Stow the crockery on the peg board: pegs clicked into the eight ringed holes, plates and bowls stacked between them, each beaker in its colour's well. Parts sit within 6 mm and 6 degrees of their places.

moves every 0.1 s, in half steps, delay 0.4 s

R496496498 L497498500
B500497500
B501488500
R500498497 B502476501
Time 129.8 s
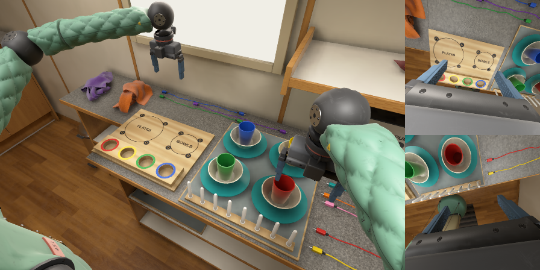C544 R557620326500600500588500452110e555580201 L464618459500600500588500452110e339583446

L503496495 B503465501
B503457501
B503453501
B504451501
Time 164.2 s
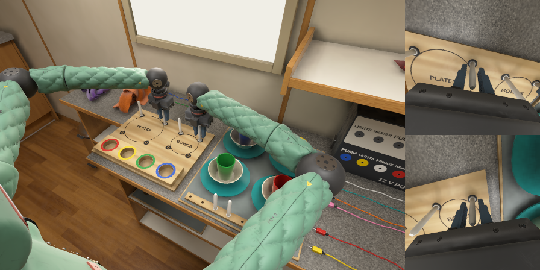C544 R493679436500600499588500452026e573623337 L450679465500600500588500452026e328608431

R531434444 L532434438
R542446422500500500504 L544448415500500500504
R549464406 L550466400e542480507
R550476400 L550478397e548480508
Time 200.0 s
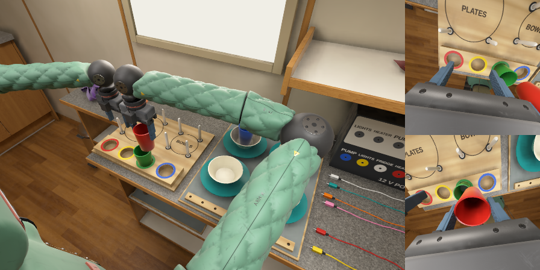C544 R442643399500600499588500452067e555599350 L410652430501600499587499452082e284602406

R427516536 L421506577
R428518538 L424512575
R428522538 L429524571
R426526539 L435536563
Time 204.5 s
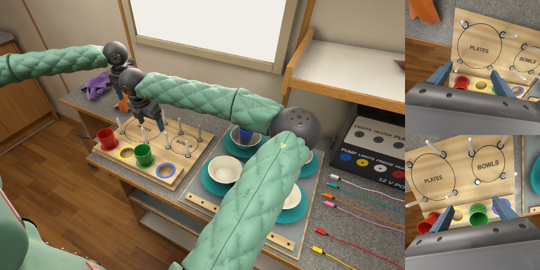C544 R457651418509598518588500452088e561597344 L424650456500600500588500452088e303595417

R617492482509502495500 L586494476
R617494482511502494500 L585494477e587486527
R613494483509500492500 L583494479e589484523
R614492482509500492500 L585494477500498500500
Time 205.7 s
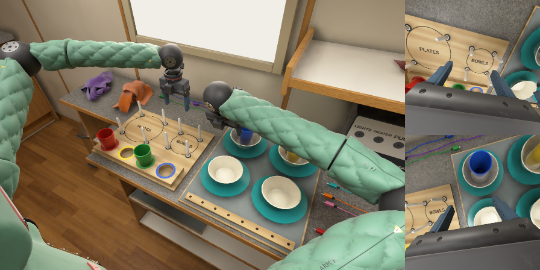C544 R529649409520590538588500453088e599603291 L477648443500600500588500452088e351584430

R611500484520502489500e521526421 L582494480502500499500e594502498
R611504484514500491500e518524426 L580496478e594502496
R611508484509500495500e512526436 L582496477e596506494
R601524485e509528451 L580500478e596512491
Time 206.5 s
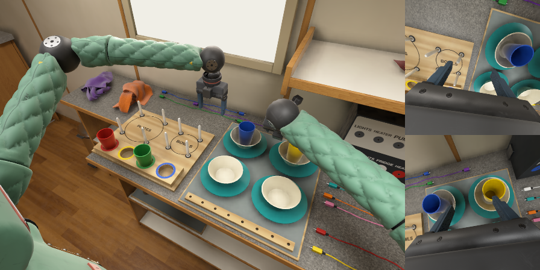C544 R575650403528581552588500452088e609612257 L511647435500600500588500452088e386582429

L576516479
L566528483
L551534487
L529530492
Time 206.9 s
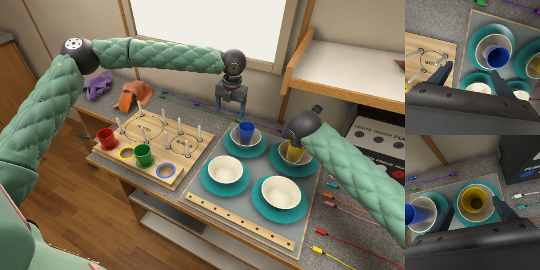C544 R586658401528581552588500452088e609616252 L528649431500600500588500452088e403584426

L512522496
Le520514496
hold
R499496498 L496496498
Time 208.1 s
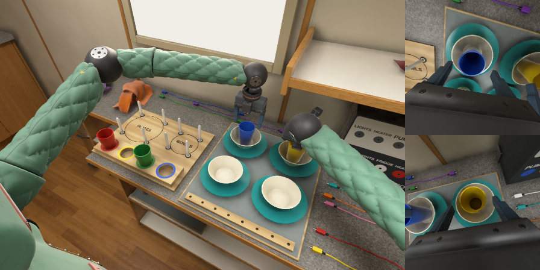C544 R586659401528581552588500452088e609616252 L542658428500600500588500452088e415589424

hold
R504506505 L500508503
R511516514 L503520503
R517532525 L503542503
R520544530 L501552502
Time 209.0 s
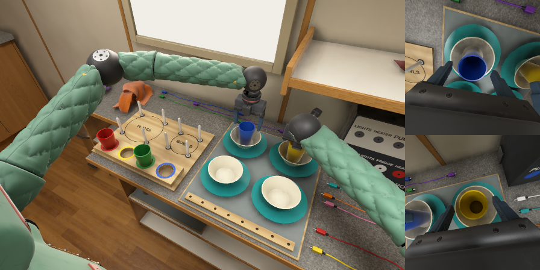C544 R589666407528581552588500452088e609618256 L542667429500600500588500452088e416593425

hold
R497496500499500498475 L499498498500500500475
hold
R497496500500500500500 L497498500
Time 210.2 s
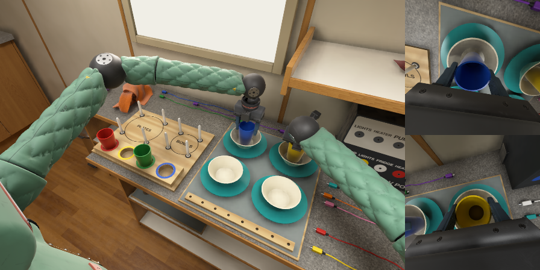C544 R590666408528581552588500452067e609618258 L542668429500600500588500452067e416593425

R394462465 L408476456e433486516
R392472462 L401490454e426490516
R393476461 L400496453e427494515
R392476459 L400496453e425496512
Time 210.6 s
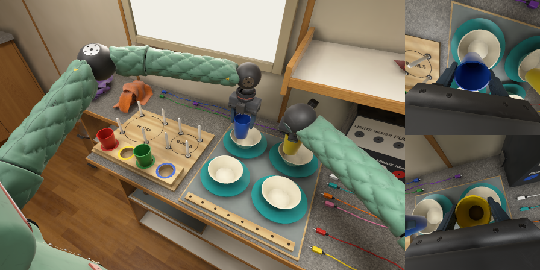C544 R578652404528581552588500452067e608613258 L532655424500600501588500452067e405585426

R390476460 L400496450e424498511
R389476462 L398496451e425502509
R389476462 L398496451e425498507
R388480460 L397498452e423500503
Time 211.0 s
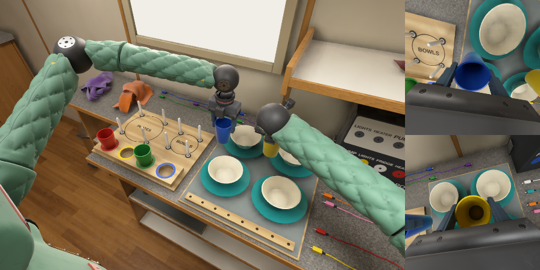C544 R553646395528581552588500452067e608609261 L510654413500600501588500452067e387581429

R390482460 L398502451e424504502
R390482460 L400504453e423508501
R389486459 L400510453e425510499
R390496460 L402516453e426514498
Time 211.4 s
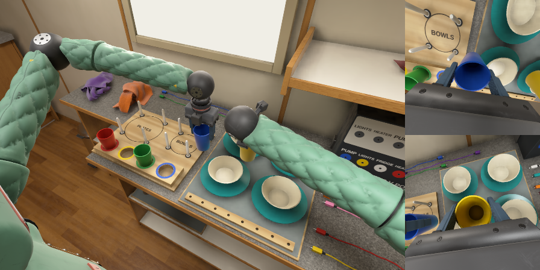C544 R531642387528581552588500452067e606604270 L489654403500600501588500452067e369579429

R396508464e471478578 L409528455e433520500
R411520469e472486574 L423536462e447526502
R438528478 L449538475e468526505
R469530487 L474534487e489524506
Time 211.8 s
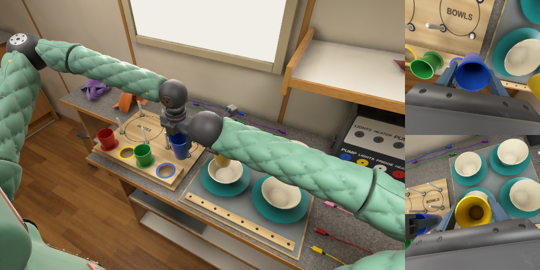C544 R508641378528581552588500452067e601597283 L469657393500600501588500452067e352579429

R492520494 L493518495
R499506496 L500504497
L500496497
hold
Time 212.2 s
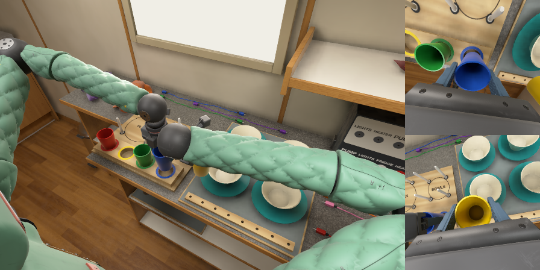C544 R497647374529581551588500452067e596595295 L460665389500600500588500452067e344583429

hold
hold
L502498499
R500498497 L503498497
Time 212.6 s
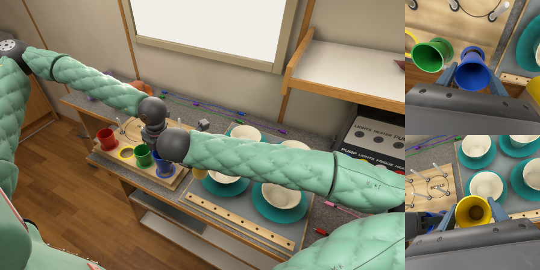C544 R497647374528581552588500452067e596596296 L460665389500600500588500452067e344584429

hold
R500498497
hold
hold
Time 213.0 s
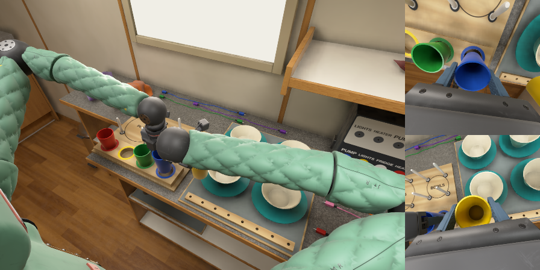C544 R498647374528581551588500452067e596596295 L460665389500600500588500452067e344584429

L497506500
L497516500
L497528500
R499496498 L499534498
L499530498
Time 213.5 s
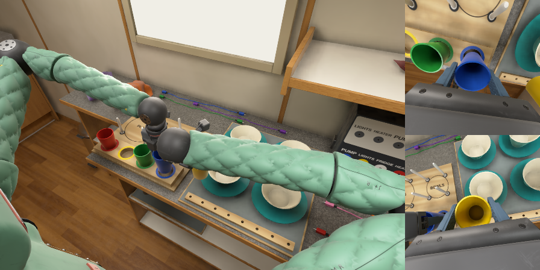C544 R498647374528581552588500452067e596596295 L460666389500600500588500452067e344584429

L499522498500500500515e509512505
hold
L500500497
hold
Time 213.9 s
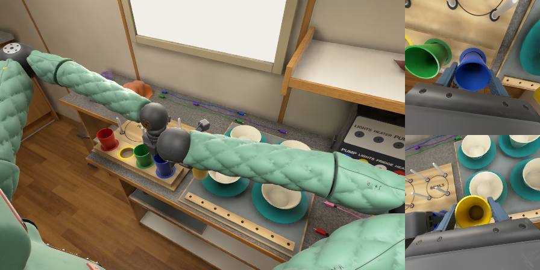C544 R498647374528581551588500452067e596596295 L460672389500600500588500452067e345588430

R499496498 L499496498
R499488498 L499480498
R496478498 L497462500
R485470504 L496442501
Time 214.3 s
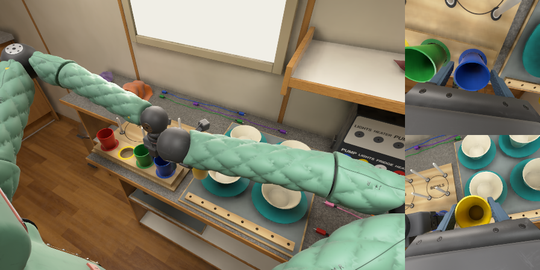C544 R498647374528581552588500452067e596596295 L460674389500600500588500452082e346588430

R472466513 L489430509e476478489
R452470523 L468432531e449486485
R436476532 L445444553e421500482
R425486541 L426456570e403518479
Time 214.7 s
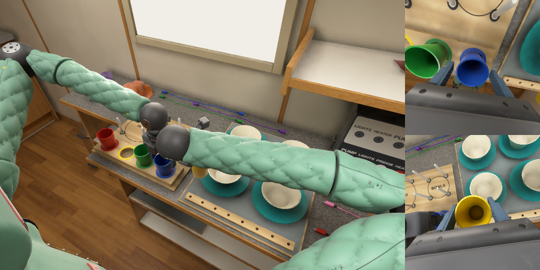C544 R496643375528581552588500452067e595594296 L460665390500600500588500452082e344585429

R422492540 L421468577e404528477
R423498539 L421480577e407532475
R425500538 L421484577e413532473
R428504538 L421486577e418534472
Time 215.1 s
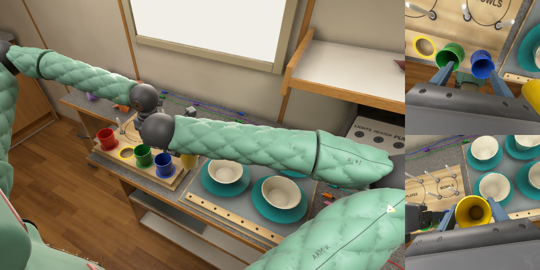C544 R483639382528581551588500452067e587588310 L448655402500600500588500452082e328583425

R428504538 L421490577e426536472
R425506538 L421494580e430534472
R427506537 L422496579e440536474
R425508538 L421496580e442536473
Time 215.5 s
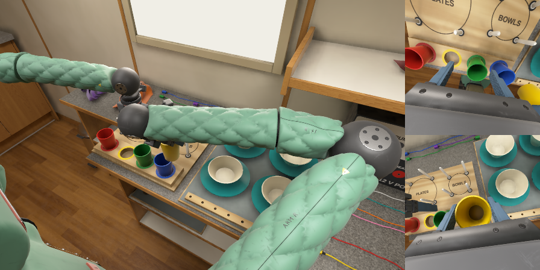C544 R469640390529581551588499452067e574586327 L433652416500600500588500452082e308590418

R427508537 L423502576e447534473
R427508537 L421506577e453534474
R425508538 L419512578e457534476
R428508538 L427524572e466532481
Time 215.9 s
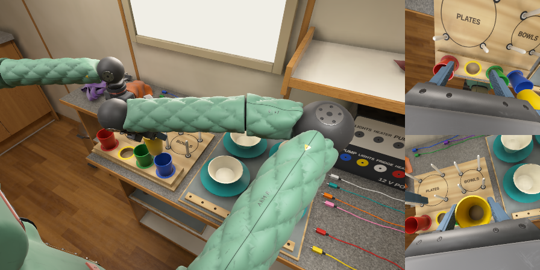C544 R451642399529581551588499452067e559585342 L414652436500600500588500452082e292597411

R428508538 L438534563e473532486
R429514537 L460538540e488524494
R432522534 L481532518e498516501
R443536528 L495518504e503504503
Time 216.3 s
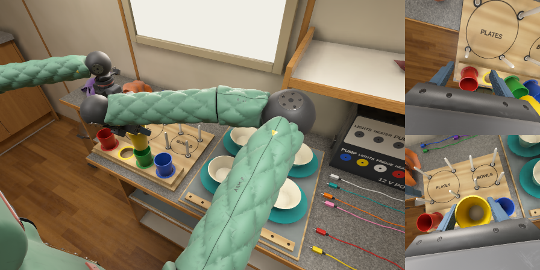C544 R437644407529581551588499452067e544586353 L400655450500600500588500452082e282604405

R455548521 Le503500503
R469558512
R479560506
R491548502
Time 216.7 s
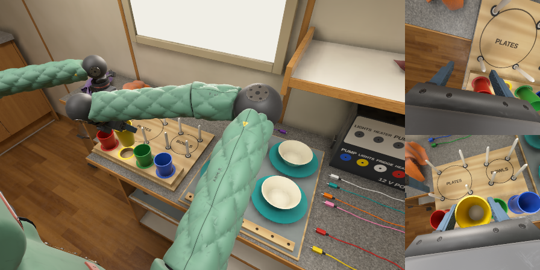C544 R422651415529581551588499452067e530589362 L394663456500600500588500452082e279607403

R497530500
R500510497
hold
hold
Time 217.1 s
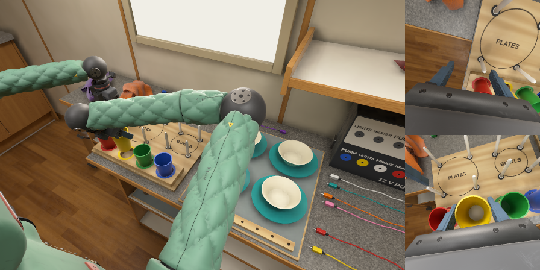C544 R418662417529581551588500452067e525595366 L394663456500600500588500452082e279607403

hold
hold
hold
R502496496 L502496496
hold
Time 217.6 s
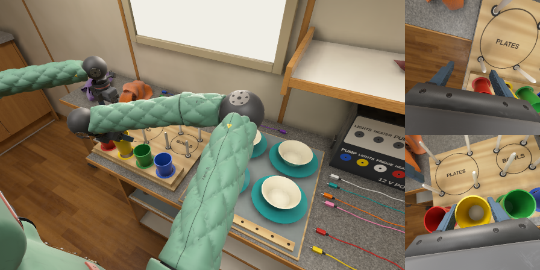C544 R418664417528581551588500452067e525596366 L394663456500600500588500452082e279607403

R502496496
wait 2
R502506499
R502518499
R502530499
R500536497
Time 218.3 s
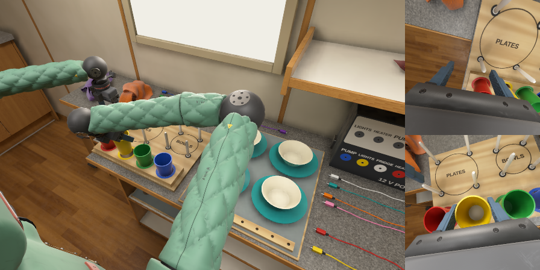C544 R419664417528581551588500452067e525596366 L394663456500600500588500452082e279607403

R500530497
R500522497500500500515
R500510497
hold
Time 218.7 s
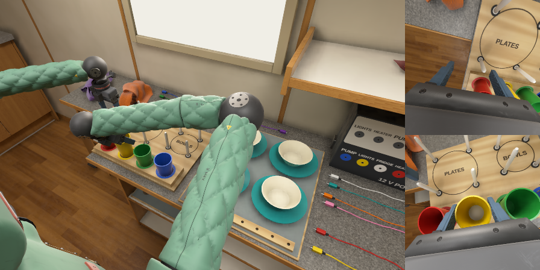C544 R419670417528581551588500452067e525599367 L394663456500600500588500452082e279607403

hold
R500494497 L502494496
R500478497 L503486495
R503460497 L509474492
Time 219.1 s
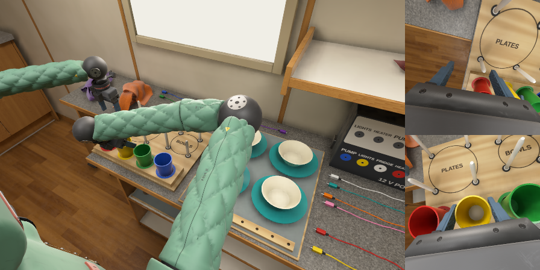C544 R419673417529581551588499452082e524601368 L394663456500600500588500452082e279607403

R506436495 L525464483
R518422490 L546458471
R543424480 L564464461
R571442470500500503460 L574474455499500498460e549472532
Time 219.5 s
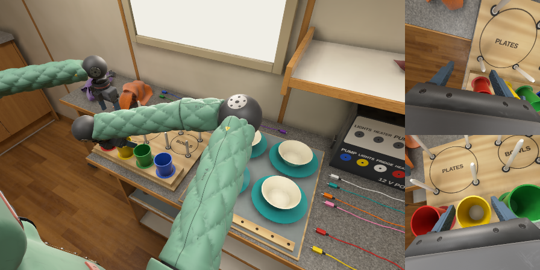C544 R419668417529581551588499452082e524599367 L395660455500600500588500452082e280606403

R592462461496498511460 L583482450497500493460e548476531
R598480456492496519460 L585488449493500485460e543488527
R604492454492494522500 L585492446489500480460e539496525
R604498454494496518500 L582494449489500480467e539498525
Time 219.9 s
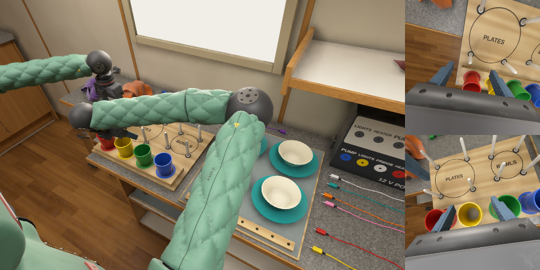C544 R429654413527581551588501452082e534591361 L408654447501600500588499452082e287601408

R604500454494498515461 L584494448490500482500e545496527
R604500454494498512500 L584498448490500485500e551496531
R604502454496496514500 L584502448491500486500e554496531
R604500454494496515500 L582500452494500487500e555496530
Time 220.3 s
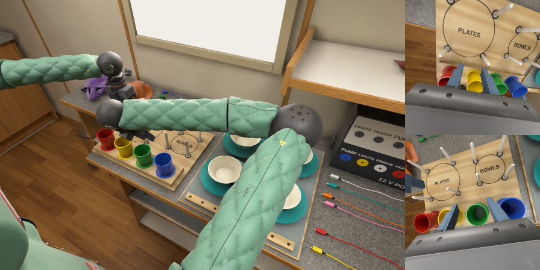C544 R451653404514587548589511455042e560596345 L426652437513599493587485453026e295598413

R604502454493498513500 L581500450496500488500e560494529
R603500455494498512500 L582500449494500489500e564496531
R603500455496496514500 L581500450494500489500e566498531
R604500454494496515500 L583502450493500488500e566504531
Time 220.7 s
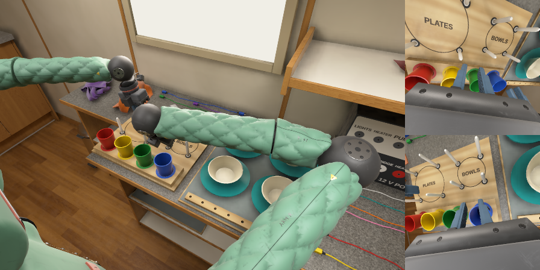C544 R473654395503589545588518457026e583603322 L444653427522597488585475454026e305596419

R604502454494498515500 L582502449493500485500e566504527
R606500455496498514500 L582504449493500485500e565508527
R607498454496496514500 L582504449492500484500e567510525
R604500454493496513500 L583506450490500482500e564516525
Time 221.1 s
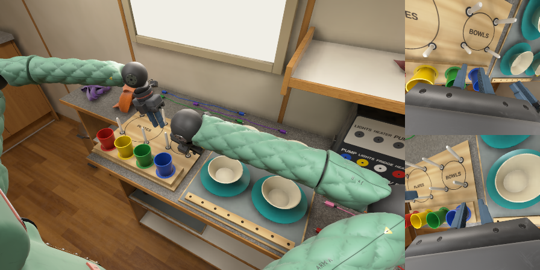C544 R492654387494591542587525458026e599611294 L459654418529595484583467455026e317595424

R603502455493498513500 L582508452490500482500e561522525
R604498457496498514500 L581512450490500482500e569524524
R604500454496496514500 L579518451e576518523
R600500455493496513500 L571524455498500494500e585508519
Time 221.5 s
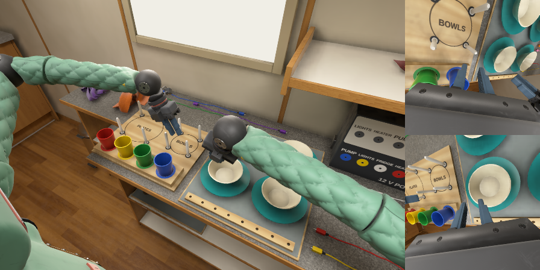C544 R514655378484591538585532459026e608618266 L476655408539590479579456457026e329596429

R601500456494496515500 L564534461e582508516
R601500456494496518500 L550540470
R598504456490496523500 L528536480
R596504456489494524500 L509526492
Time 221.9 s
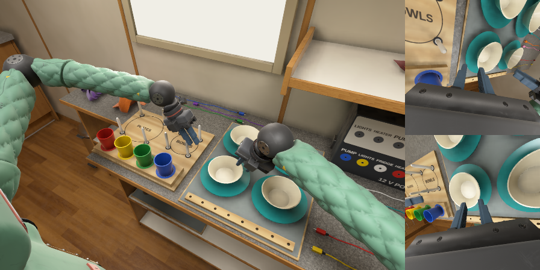C544 R539655367472590533582540460026e610622240 L495660397546585475575448460026e344597433

R598510456492496519500 L499512498
R598516456496498511500 L497502500
R595528459
R586540463e495504468
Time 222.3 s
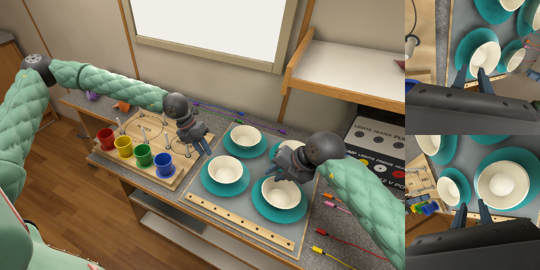C544 R558657359458587527577550460026e608626223 L501667394546585475575447460026e353600435

R558542476
R527534489
R506522495
hold
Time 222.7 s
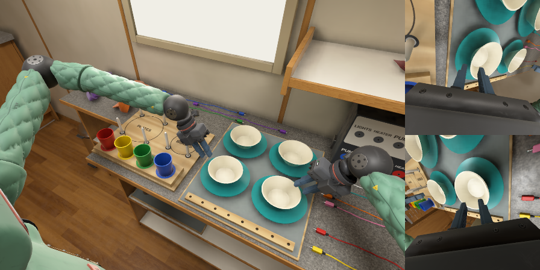C544 R580664350453585525574553460026e606628211 L501668394546585475575447460026e354600435

hold
hold
hold
hold
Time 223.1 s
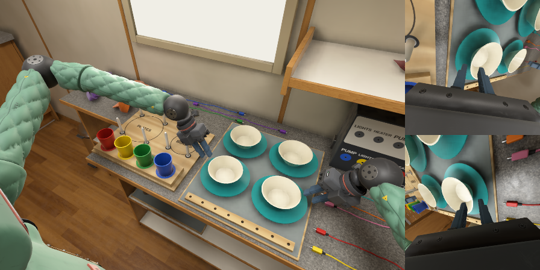C544 R582668350454585525575553460026e605628209 L501668394546585475575447460026e353600435

R494496502 L494498499
hold
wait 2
R493504501 L500506497
R487512503 L505516493
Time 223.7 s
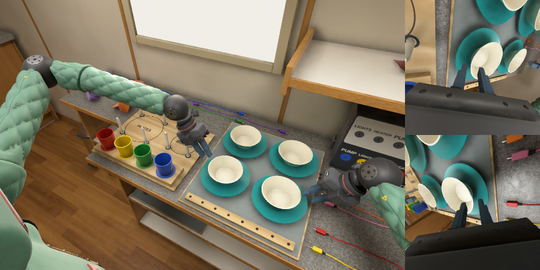C544 R581668350454585525575553459026e605628210 L500668394546585475575447460026e353600435

R478526508 L512530490
R475534510 L517536486
R478532508 L517532489e535514505
R484522505 L511520491500500500500
R491508502 L503506495
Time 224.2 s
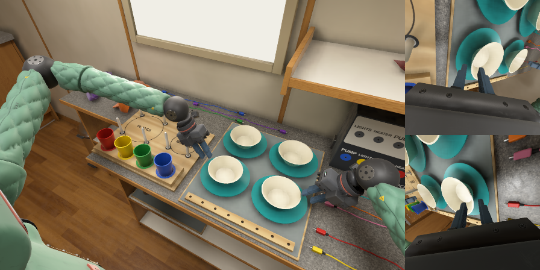C544 R580670350454585525575553459026e606629210 L502670393546585475575447460026e356601435

hold
hold
R497496500500500500474 L497498500500500500474
hold
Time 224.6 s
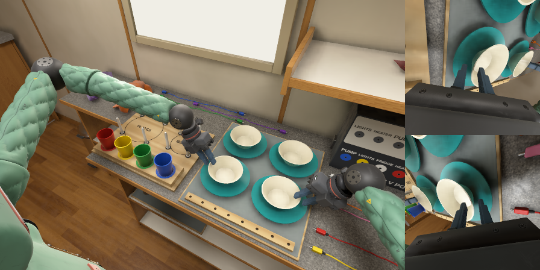C544 R576677352454585525575553459026e606630212 L505677391546585475575447460026e360603436

hold
hold
hold
hold
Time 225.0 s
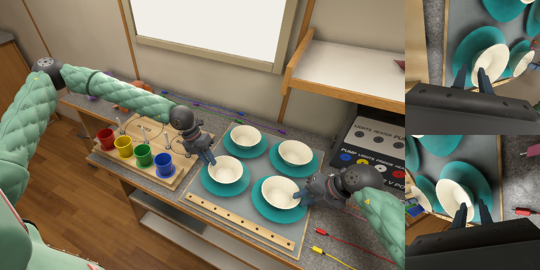C544 R576677352454585525575553459005e606630212 L505677391546585475575448460011e360603436

R497494500 L497494500
R497482500 L497482500
R496466501 L496466501
R488448507 L489442509
R478434518 L478426520e472482494
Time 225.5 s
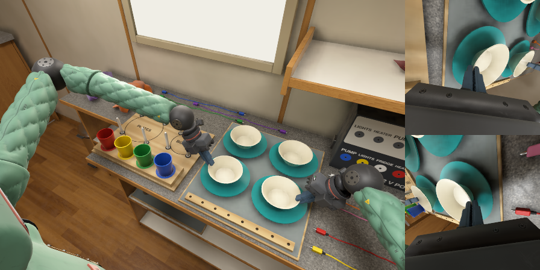C544 R576676352454585525575553459003e606630212 L505676391546585475575448460003e360603436

R458438540e513488557 L459424541e452486492
R440452556e515488578 L444436558e437498492
R426464570e516494593 L434448571e428508491
R424476575e513498598 L430460575e427514490
